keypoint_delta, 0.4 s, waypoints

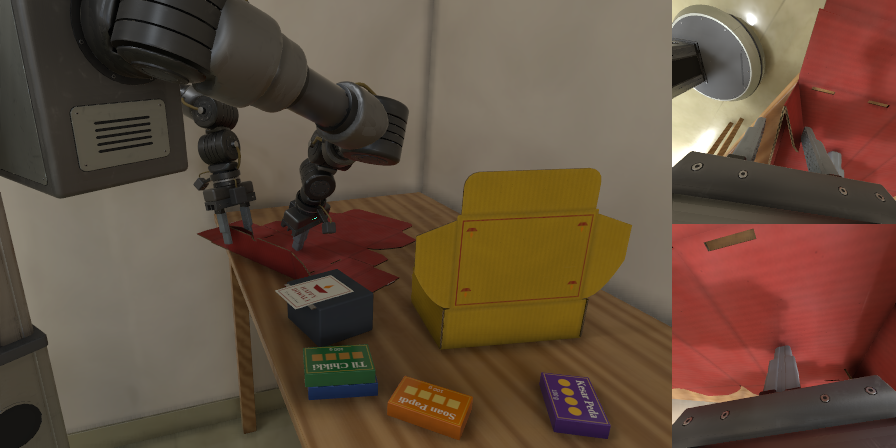R -92 457 1125, -25 90 36, -67 11 -74, 0. L -229 421 1091, 18 97 -17, 68 0 73, 50. Base. Camera 475, 0 34 94, 100 0 0

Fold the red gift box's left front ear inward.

R499502501503500501497501495 L488478525502499504496499497 B500500500
